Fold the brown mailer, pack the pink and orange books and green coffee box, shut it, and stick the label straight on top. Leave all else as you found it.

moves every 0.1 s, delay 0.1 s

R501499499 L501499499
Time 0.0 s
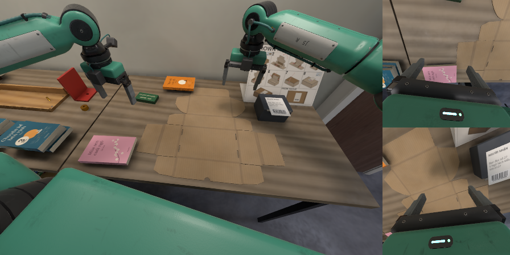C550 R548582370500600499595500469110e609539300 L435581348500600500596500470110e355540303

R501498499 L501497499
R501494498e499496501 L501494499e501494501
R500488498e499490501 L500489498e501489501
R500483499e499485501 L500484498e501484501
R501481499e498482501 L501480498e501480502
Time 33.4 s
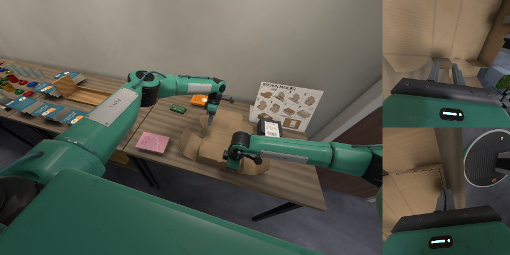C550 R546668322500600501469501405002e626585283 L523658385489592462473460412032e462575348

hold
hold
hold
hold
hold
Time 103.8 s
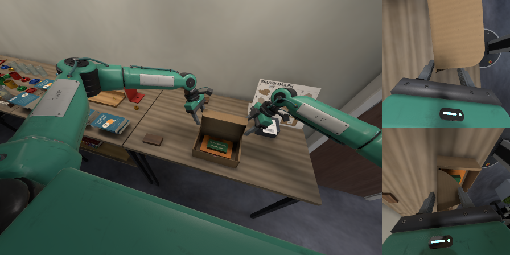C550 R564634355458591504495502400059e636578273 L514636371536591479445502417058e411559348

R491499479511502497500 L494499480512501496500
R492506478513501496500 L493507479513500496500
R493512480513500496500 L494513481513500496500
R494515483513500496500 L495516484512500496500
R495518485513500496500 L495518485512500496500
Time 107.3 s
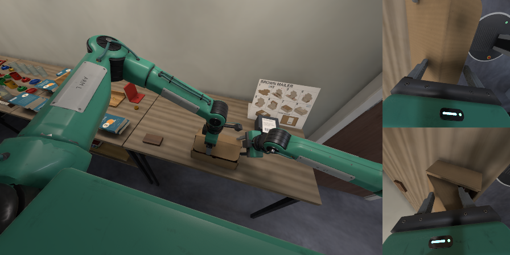C550 R560650341471586543496544410065e644586257 L522642339502600507468507406086e439546352

R525483492 L502502507505501499500
R536477486500500500493 L502503507506501498485
R541475483 L501505505512500496500
R539477484 L500507503517500495494
R523486490 L499507502519500494500
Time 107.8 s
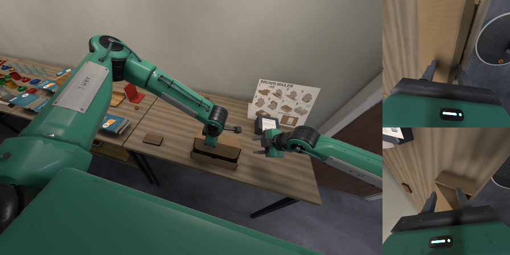C550 R579638334471586543496544410050e653577241 L523645343509596528468529410045e441546353

R507495497 L499507502518500494497
L499505502511500496500
hold
hold
hold
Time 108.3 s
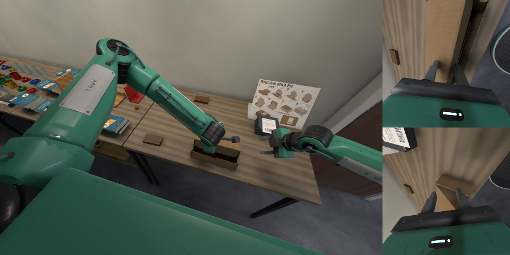C550 R580638334471586543496543410050e653576239 L524646343513591540470542414042e443548352

R489508485490501507497 L497507497506500498500
R479517471480502516500 L495513494512500496503
R472517463474503523500 L494518493515500495500
R469511462471505527497 L495517493513500496511e515520500
R467502465469508530500 L495513491501500500500e507509500
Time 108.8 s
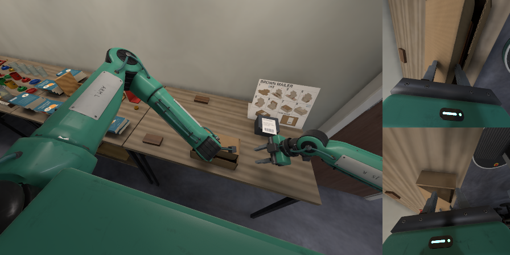C550 R569645320445582515483507402044e653580238 L522653340519581556474559424058e448556353

R468493472468511533497e498510499 L496508491489500504510e496498500
R473483485468516536500e496520494 L495508489483500506500e492495500
R480477499469521537497e495527488 L494510488481500506508e493496500
R491475514471525537500e494527486 L495512490481500506500
R504476530472529535500 L495515490482501506503
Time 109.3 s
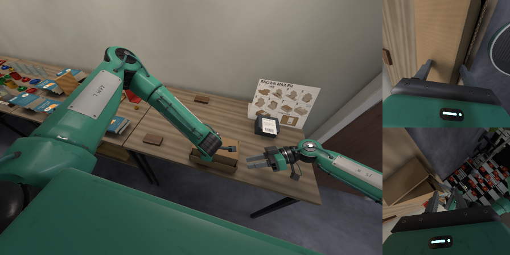C550 R558636316406535506472439426038e651590234 L521655336511594533470535411073e445553353

R519483543474533532500 L496520491483501506500
R533491551475537529495 L496524492485500505500
R547501552477538525500 L496522492490500503500
R558510550479538521500 L496517493496500502496
R564518544481537517500 L496507495
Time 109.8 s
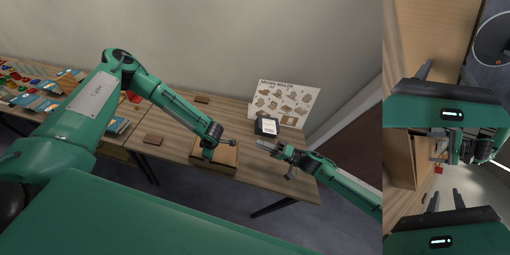C550 R578634341420501560482404478033e647601224 L521659335505599514468515407072e443555353

R566523536483535514497 L498497498499500501475
R563524525485531511500e494514486 L510488510497500501500
R556524518487526508500 L522482521495500502462e514491499
R542526516492516504500 L529481528493501503500e518493499
R527528516 L530481529493501503462e521496498
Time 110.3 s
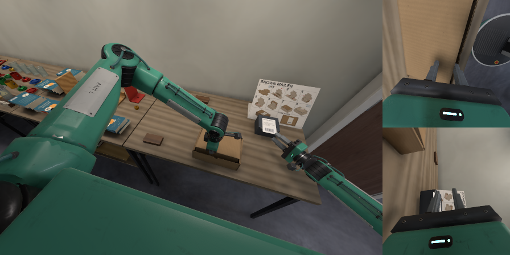C550 R611650355458508590497400508030e644609220 L530651344503599510468510406027e447551353

R520529516 L530482530492500503500
R517526514 L528482528493500502500
R511514508 L517488517495501501500
R503504502 L506496505
hold
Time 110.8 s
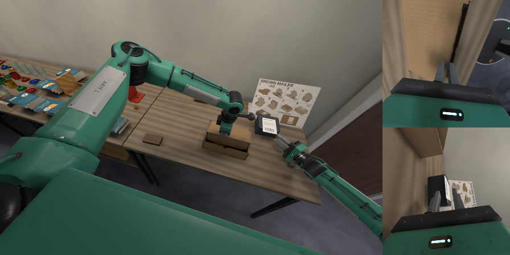C550 R617657359458508591497400508030e641612226 L539643353500600503467503406000e454550351

hold
hold
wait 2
L498498499
hold
hold
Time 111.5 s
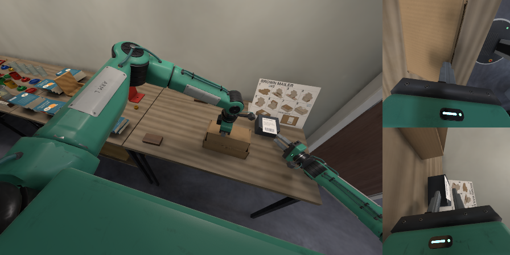C550 R616657359458509591497400508030e641611225 L539643353500600502467502406000e454550351

hold
L506502505500501500500
L513505510
L512513506500501500500
L506521499e512514499
L502525495e511513498
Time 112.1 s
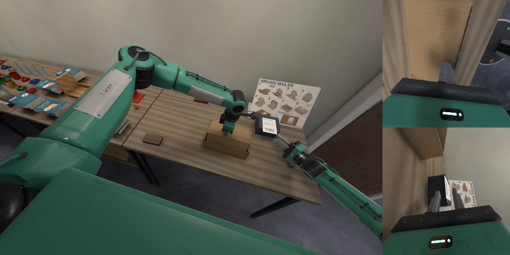C550 R616658359459509591497400508030e640612226 L544650355500600502466502406000e459555351

L500524496
L500524496
L500521497
L500513498
hold
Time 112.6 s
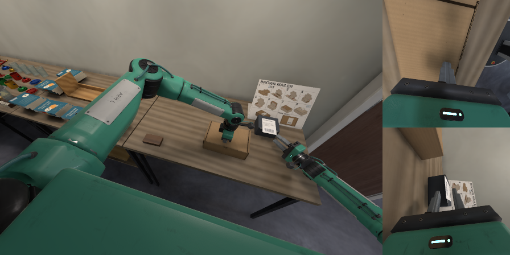C550 R617659359458508591497400508030e641612226 L545660354500600502466502406000e462562350

hold
hold
L499498498
L499489499
L499481499
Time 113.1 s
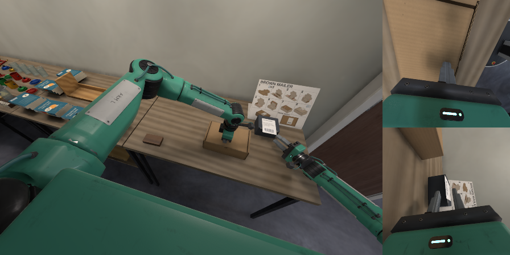C550 R616659359458509591497400508030e640612226 L544657354500600502466502406000e461561350

L498478499
L498485499
L499494499
hold
hold
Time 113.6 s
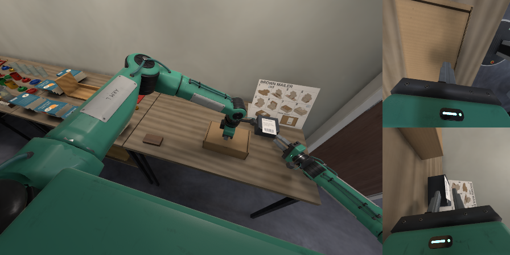C550 R616659359459509591497400508030e640612226 L545652354500600502466502406000e460558351

R494500509500500500497
R489500519500500500496
R487500524
R488500522
R492500513
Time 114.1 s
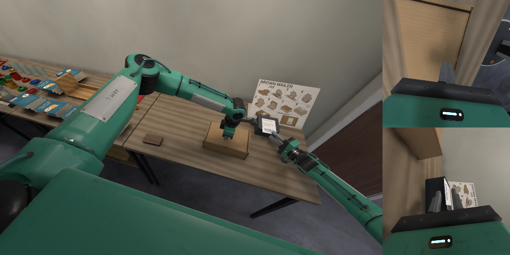C550 R612659368458508591497400508026e637615234 L545653354500600502466502406000e460558350

hold
hold
R499498498500500500487
hold
hold
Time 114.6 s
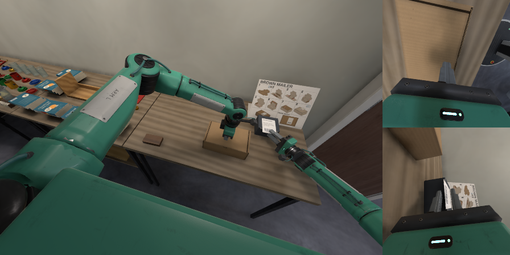C550 R612659369458509591497400508013e637615235 L545652354500600502466502406000e460558351

hold
R499499499500500500487
hold
hold
hold
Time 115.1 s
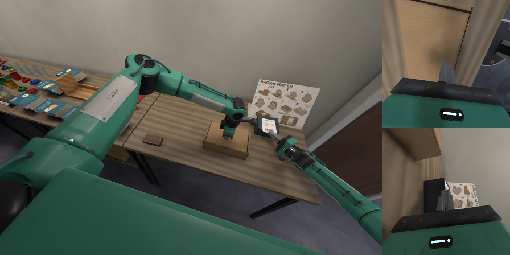C550 R612659369458508591498400508000e636615235 L545653354500600502466502406000e460558350

R491488483500500498500
R482476467
R477470460
R476471466
R483481481
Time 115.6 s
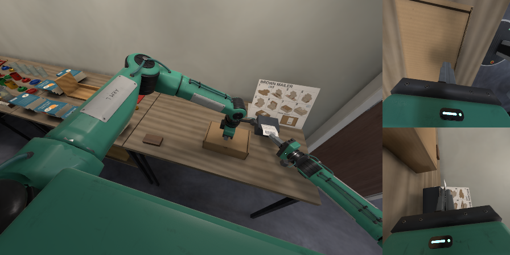C550 R602648355459509591497400508000e641612220 L545652354500600502466502406000e460558351

R493493494
hold
R499500500
R496498497 L501497500
R483495483500502500500 L511490512e512498498
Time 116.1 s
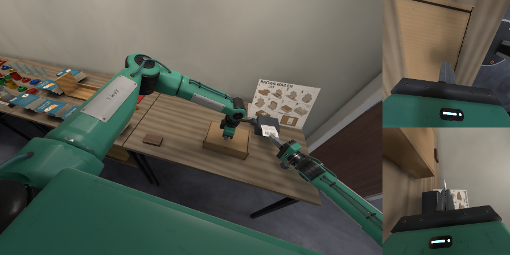C550 R601647353459508591497400508000e641612217 L546652355500600502466502406000e460558350

R468492471500503500500 L523484525e523499495
R457492473500503500500 L529480531e530502493
R452493484500503500500 L528481530
R448496498 L516488519
R447498508 L504496507
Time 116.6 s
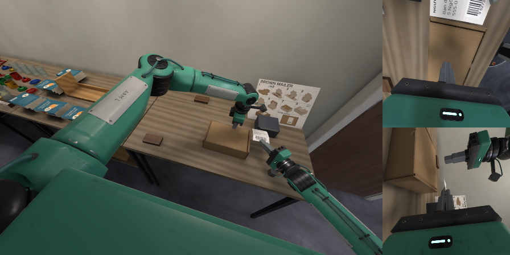C550 R579644345463509592497400509000e629626208 L558644368500600502466502406000e472557347

R447499513
R447501513499500501500
R452505511497500501500
R460511508496500501500
R475521503493500502500
